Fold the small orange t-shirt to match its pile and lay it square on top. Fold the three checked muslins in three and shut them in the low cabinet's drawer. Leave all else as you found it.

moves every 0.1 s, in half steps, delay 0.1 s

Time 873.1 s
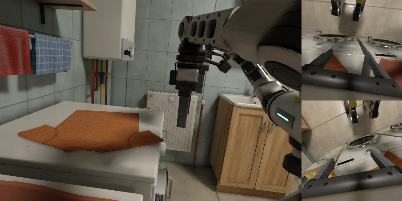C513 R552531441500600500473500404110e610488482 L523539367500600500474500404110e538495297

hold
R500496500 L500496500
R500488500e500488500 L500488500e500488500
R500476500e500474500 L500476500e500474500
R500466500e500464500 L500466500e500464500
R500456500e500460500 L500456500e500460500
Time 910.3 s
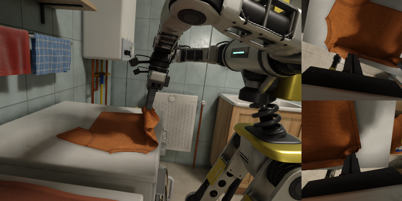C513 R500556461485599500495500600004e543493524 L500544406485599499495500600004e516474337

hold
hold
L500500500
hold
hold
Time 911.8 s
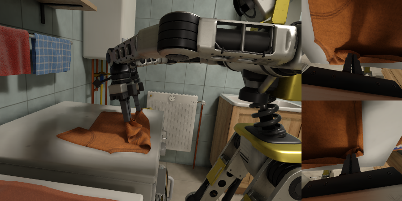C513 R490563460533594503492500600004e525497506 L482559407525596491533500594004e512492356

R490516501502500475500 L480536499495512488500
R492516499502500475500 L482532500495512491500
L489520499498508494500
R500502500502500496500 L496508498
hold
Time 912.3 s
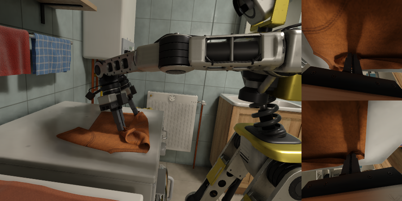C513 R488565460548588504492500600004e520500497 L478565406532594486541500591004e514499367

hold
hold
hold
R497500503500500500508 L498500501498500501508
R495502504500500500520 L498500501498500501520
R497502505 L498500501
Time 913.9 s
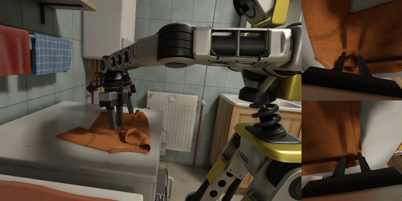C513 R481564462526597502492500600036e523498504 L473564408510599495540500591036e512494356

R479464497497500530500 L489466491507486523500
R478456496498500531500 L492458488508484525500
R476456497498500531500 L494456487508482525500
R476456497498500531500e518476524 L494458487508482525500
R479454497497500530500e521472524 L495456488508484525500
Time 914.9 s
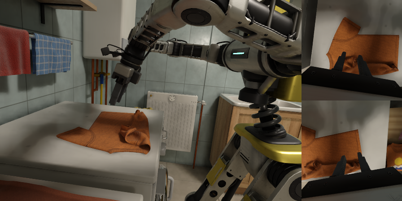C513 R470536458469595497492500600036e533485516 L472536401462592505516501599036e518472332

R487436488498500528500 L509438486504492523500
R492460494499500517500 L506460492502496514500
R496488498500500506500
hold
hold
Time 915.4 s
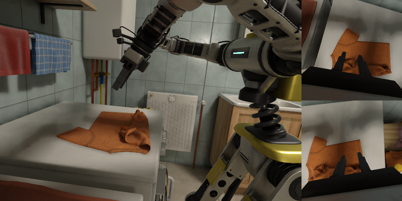C513 R468527457456590496492500600036e535483517 L473527399452588505512501599036e520467328

L500500500
hold
hold
R502500499
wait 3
R523526493500500497495e501498502 L522528507500490494494
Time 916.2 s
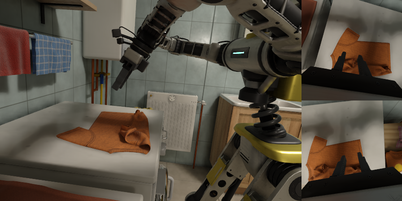C513 R469527456457590496492500600036e535483517 L473527399452588505512501599036e520467328

R549554486501500492489e505512509 L546554516501482489489
R559566486501500489500e505522509 L555564518502480487500
R559564486501502489495e503518503 L554564517501480486494
R561562484501502492500 L554564517501480486500
R559562486501500492494 L554562519499480487495
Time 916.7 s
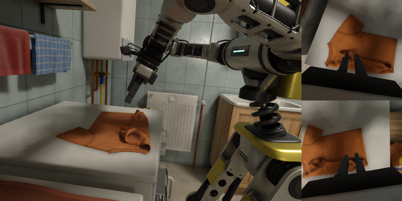C513 R482542453464593497493500600020e536487518 L485542403461592499496499600019e516472336

R559562486501500489500 L554562519499480487500
R553558485501500489500 L550558518502482487500
R533536490 L532536509501488492500
L513512502500496497500
R503502500
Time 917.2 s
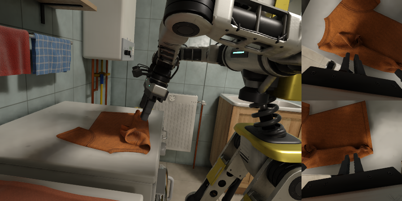C513 R494555450470595498493500600014e535492518 L497555407471595494481500598014e514479342

R500500500
R500502500 L498502501
R499516496 L500514503500496500500
R498532491 L500528503500494500500
R496538490 L501534502499494498500
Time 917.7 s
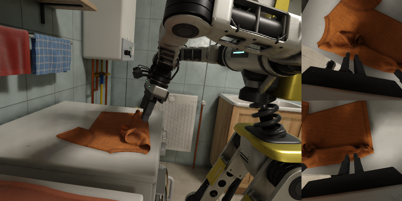C513 R494557449470595498492500600014e534494517 L497557408471595494479500598014e513481343

R498538491 L501534502500492500500
R499540490 L501534504500492500500
R499538490500498500500 L500532503500492500500
R498522494 L490520498
L479506494
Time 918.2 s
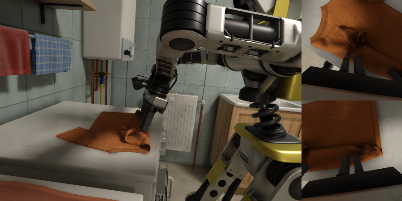C513 R494568446471596498492500600014e532498514 L496566408472596492473500596014e512486346

R500500500 L474500491
L474500491
L472500492
L473498494
L473498494
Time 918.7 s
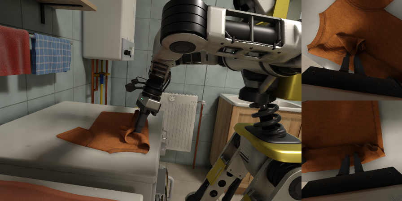C513 R494568446470595498492500600014e532498515 L490566406472596492473500596014e513486344

L474500491
L474500491
L474500491
L475500493500500497500
L475500493500500494500
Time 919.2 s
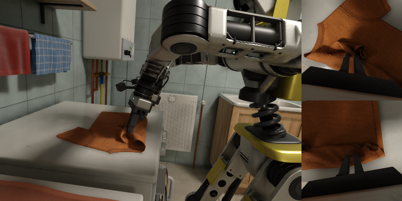C513 R494568446470595498492500600014e532498515 L483566404472596492473500596014e513487343

L476500494502500493500
L476502494503500495500
L476502494503500495500
L476500494502500493500
L476500494502500493500
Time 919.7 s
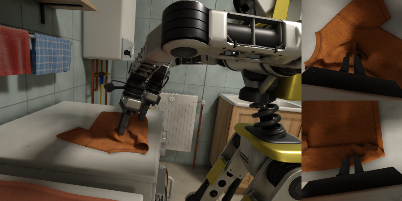C513 R494568446470595498492500600014e532498515 L475566402479598494473500596014e513489342

L476500494502500493500
L475500493502500496500
L476500494502500496500
L476500494502500493500
L478498493
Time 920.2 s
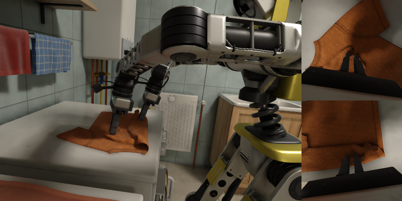C513 R494568446470595498492500600014e532498515 L470566400484599495473500596014e513491343

L482480494500500503500
L490462498498500510500e502468496
L493452498495500512500
L493454498495500512500
L492454497498500513500
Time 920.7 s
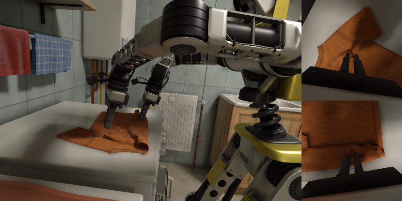C513 R494568446470595498492500600014e532498515 L466558399478597493473500596014e513485343

L492456497498500513500
L496472498
hold
hold
hold
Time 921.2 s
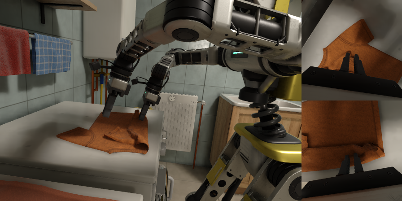C513 R494568446470595498492500600014e532498515 L465551399472596492473500596014e514481341

hold
R494496500501500489497 L535512512500508497500
R489492502501502480500 L572524525499514493500
R486488502503502479500 L586530529501516492500
R489490502502500477497 L584530530502518490500
R489490499502500477500 L585530527502518490500
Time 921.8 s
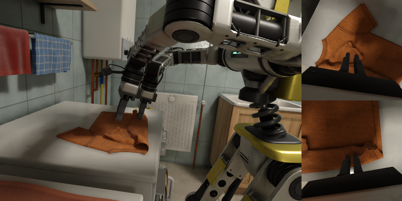C513 R491566447483599499493500600005e529497511 L479556404476597495482501598014e513482340

R487490501501500480505 L579528527501516492500
R490498504501500489500 L548530516500510494500
R493508504e496496495 L517534507
R494514505 L503536500
R492512507500500500500 L500532500
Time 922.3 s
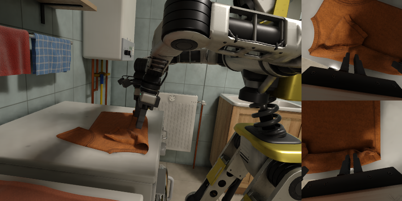C513 R489566447495600500492500600010e527496509 L493564408480598498492501600014e513487342

R495508515 L500520500
R495504525 L500506500
R498502531
R498500531
R497500530
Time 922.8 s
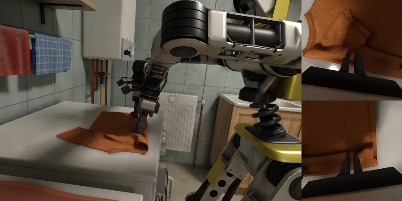C513 R488567454495600500492500600010e530496512 L493568408480598498492500600014e513488343

R497500530
R497500530
R497500530
R497500530
R497500530
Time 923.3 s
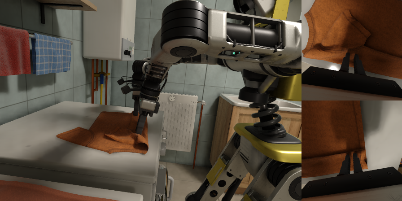C513 R487567461495600500492500600010e534496517 L493568408480598498492500600014e513488343

R497500530
R497500530
R498500531
R498500531
R497500530
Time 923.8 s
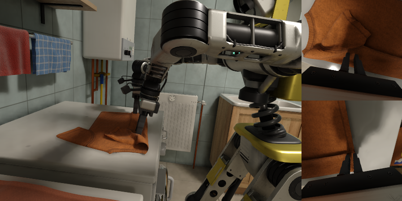C513 R486567469495600500492500600010e538496520 L493568408480598498492500600014e513488343

R498500528
R498500531
R498498528 L500498500
R497482518499500508500 L500482500e502480499
R497464508499500517500 L500462500e503470497
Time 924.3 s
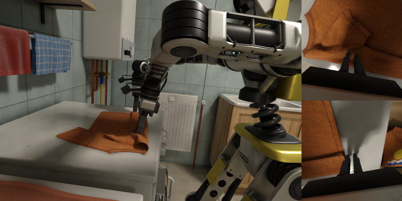C513 R485567477494600500492500600010e542495524 L493567408480598498492500600014e513487342

R498454504499500520500e527480519 L500454500
R496452501499500520505 L497452500500502503504
R486446481499500520500 L483444499499508511500
R479438460499500520509 L469436498500514521504
R472432450498500523500 L462430496501516526500
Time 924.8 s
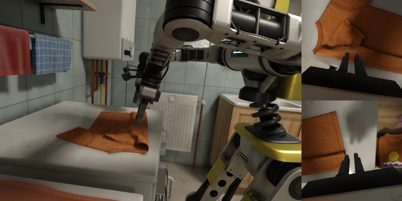C513 R482551474474597498492500600021e546491527 L489552408472596499498500600022e514477340

R472430450498500523505 L462430496501518526504
R474430451497500521500 L463430497501518526500
R475436453499500520500 L463436497501516526500
R485462471501500513500 L477460498500510516500
L492486499
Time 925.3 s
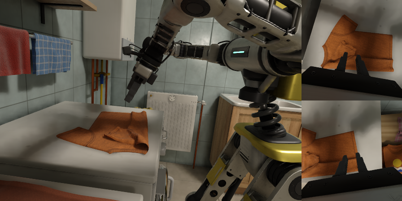C513 R476535462457590497492500600026e541487523 L480535407453588505511500599026e517469335

R498500501
hold
R497504500499500498500 L497504500
R482518500499500493500e488496489 L470518499500506500500
R464536502501500489500 L442534497499514498500e493528498
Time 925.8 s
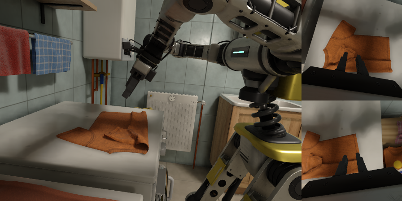C513 R474537462459591497492500600026e540486522 L478536407452588506514500599026e517471335

R454542502501500486500 L428542494500516497500e490530501
R456542501501500486503e465514469 L427540495500516497500
R457544503501500486500e463526466 L429544495499516498500
R456542501501502486500e464520465 L428542496500518500503e495516510
R456542501499502487500 L428540496500518500500e490540516
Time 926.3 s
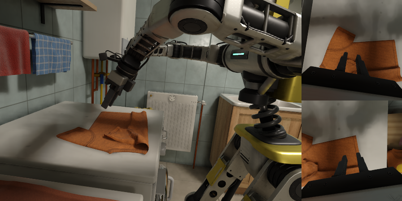C513 R462548462472596498493500600029e530490513 L458547406456589513529500596028e514479337

R457544503501500486500 L429544495500516497500e490560519
R454542502501500486500 L427542495500516497500
R456542501501500486500 L426540498500516500500
R457542503502500487500 L429542498500516500500
R459540501501502489500 L434540497500514500500
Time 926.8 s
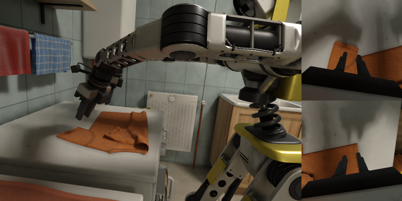C513 R451559463484599498493501600029e520496499 L440558405460590518542500591029e512494347

R474536501 L459536496500510500500
R491530502502500499500 L487530501500504500500
R500526503 L500526503
R500526500 L500528500
R500520500 L499520498
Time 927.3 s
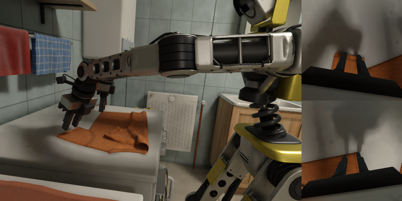C513 R447568463488599499494500600029e518500493 L433567404462590521547500588029e513502354

R500510500500500500497 L501508502500500500496
R499504498 L501506502
R500504497500500500495 L500506500500500500496
R499504496
R499504496500500500496 L500506500499500498496
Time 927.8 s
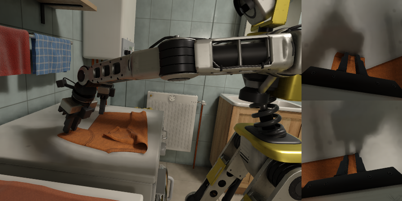C513 R447569463488599499494500600021e518500492 L433568404461590521547500588022e513502354

R500504494
R500504494499500498496 L501506502502500499495
R500504494
R500504494500500500496 L502506499499500498497
R500504494 L502506499499500498500
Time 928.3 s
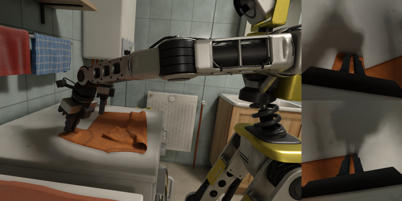C513 R447569462488599499494500600009e517501492 L433568404461590521547500588010e513502354

R500504494500500500497 L500506500500500500497
R500504494
R500504494
R500504494
R500504494
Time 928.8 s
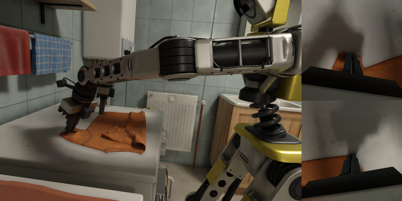C513 R447569460488599499494500600004e517501491 L433568404461590521547500588005e513502354

hold
hold
hold
R502498499498500501500 L506494500500498497500
R504492499498500504500 L510482499
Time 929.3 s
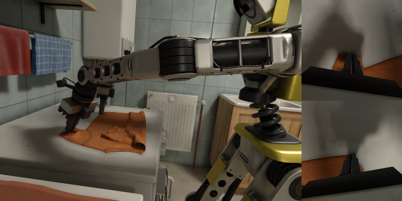C513 R447569460488599499494500600004e517500492 L433568404461590521547500588004e513501353

R504486499499500508500 L513472499499498498500
R504484499499500508500 L513468499499496498500
R503484500498500507500 L511468501
R503486500498500507500 L513470499500496500500
R507486499501500510500 L521468500501490502500
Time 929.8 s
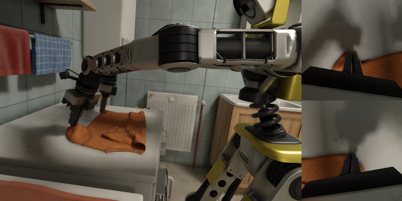C513 R448565460481598498494501600004e520498497 L437560404461590519544500590004e512495348

R511486501501500513500 L530466501501482502500
R513486502498500513500 L534466502501478504500
R510486502498500513500 L534466502501478504500
R511486501501500513500 L534466502503478503500
R511488501501500513500 L535468501503478503500
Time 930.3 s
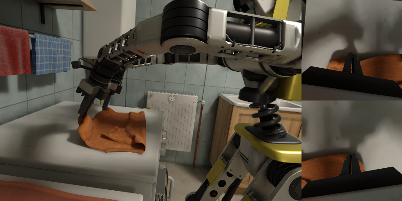C513 R451561460468595498493500600004e524496505 L446549405455588512525499597004e513485342

R514492501499500511500 L538478501500478506500
R514494501498500513500 L540486503501476507500e504468499
R514496501499500514500 L541490504501474507500
R517496501501500513500 L542490503499474508500
R517496501499500511500e518496521 L542490503499476508500
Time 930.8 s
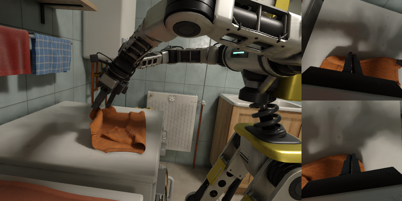C513 R455559460457590497493500600004e529496511 L456546405447585502504500600004e514478342

R514496501498500513500e517494520 L542492503501476507500
R514502501499500514500 L541504504499474508500
R515506503500500516500 L541518504498474510500
R517508501500500516500 L542522503498474510500
R517508501499500517500 L541522501498472510500
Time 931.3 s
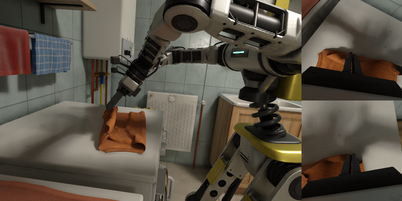C513 R460560460444583496494500600004e534496517 L469548406441579487478500598004e514476347

R517508501497500515500 L541522501498472510500
R517508501499500514500 L542524503498474510500
R513508499501500513500 L534528502497478508500
R510512499499500511500 L525534502498480507500
R508514501499500511500 L523538502497482505500
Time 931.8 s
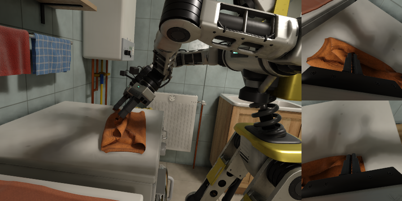C513 R463562461435576496494500600004e538500520 L478555407439574473459499591004e513481357

R510514502499500511500 L523538502497482505500
R510514502499500511500 L524538503495482507500
R508512501499500508500 L523534502497484505500
R506508500500500506500 L514522501498490504500
L504508499
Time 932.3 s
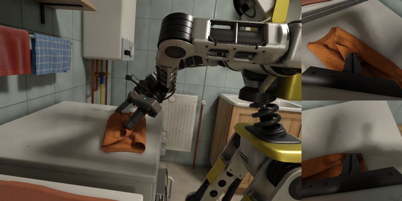C513 R466565461428570495493500600004e541504522 L483564407440570462446499584004e513489365

hold
hold
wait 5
R500500500500500500506 L500500500500500500506
hold
R500500500500500500510 L500500500500500500510
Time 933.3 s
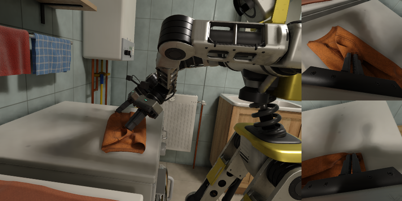C513 R466565461428570495493500600010e541504522 L483564407440570462446499584010e513489366

hold
hold
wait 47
R500500500500500500510 L500500500500500500510
hold
hold
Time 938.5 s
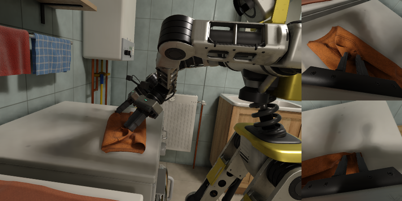C513 R466565461428570495493500600030e541504522 L483564407440570462446499584030e513489366

hold
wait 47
R502492499500500497500 L503492500502504496500
R506478500500500494500 L506478500503508495500
R508470501501500492500 L507470499505508493500
R507470502502500490500e497472503 L507470499503508492500e500470482
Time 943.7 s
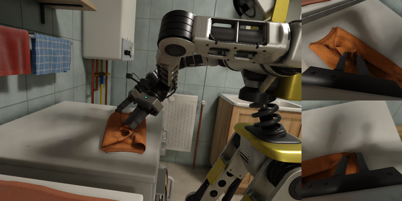C513 R467561461431572495493500600030e541501522 L484560407441573466450499587030e513486362

R506470500502500490500 L506470500503510492500
R507470499501502492494 L506470500503510492494
R509472489501502486500 L500474500504512489500
R511476480502500477494 L489480496507514483495
R512480471502500475500 L480482496509516479500
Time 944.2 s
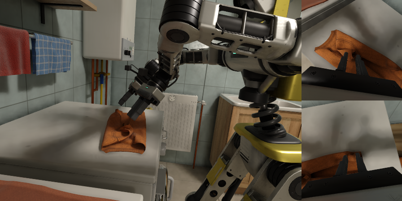C513 R469554459441581497494500600018e538495521 L484553407445580476460500592019e513480354

R514480467500500473494 L479482494509518479495
R514480467500500473500 L480482496507518481500
R514480467502500475500 L480484496507516481500
R509484477503500482500 L486488496505512485500
R505494490501500492500
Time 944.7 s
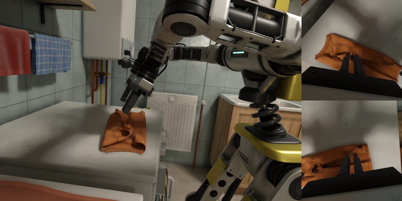C513 R472549451461592498494500600012e531491514 L479548406458590489474500597014e514478344

hold
hold
hold
hold
R495512494501500492500 L491510502502508490500
R491522487501500483500 L481520503501518480500
